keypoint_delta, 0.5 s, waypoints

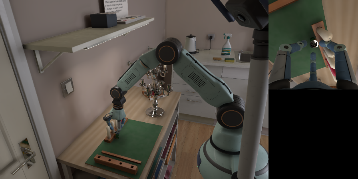R -133 696 925, -13 99 2, -30 -6 95, 40, tips 0 -28 147, 24 14 146, -24 14 147. Base. Camera 775, -2 43 90, 100 4 0

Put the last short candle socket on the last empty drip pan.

R496507501499500502500499502t500500500i500500500m500500500 B500500500
